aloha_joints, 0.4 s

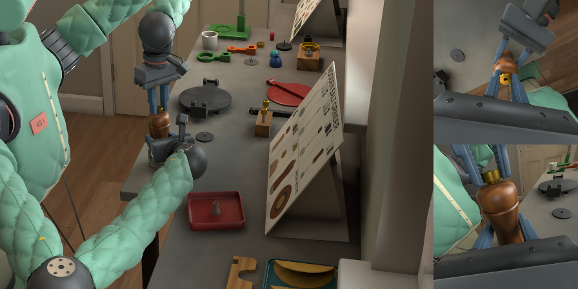R joints 82 50 -88 130 -23 47 -79, 457 16 84, -57 80 -20, 81 58 0, 48. L joints 128 33 -100 133 121 -78 54, 459 15 172, 0 0 -100, -64 -77 0, 22. Torso joints 434. Camera 902 -1561 1020, -16 85 -50, 98 19 2
[2.240, 0.581, -1.752, 2.321, 2.109, -1.357, 0.940, 0.20, 1.433, 0.874, -1.537, 2.265, -0.393, 0.822, -1.381, 0.44, 0.434]

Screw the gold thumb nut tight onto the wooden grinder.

[2.098, 0.596, -1.614, 2.323, 2.056, -1.463, 0.099, 0.13, 1.431, 0.874, -1.537, 2.265, -0.393, 0.822, -1.384, 0.34, 0.435]
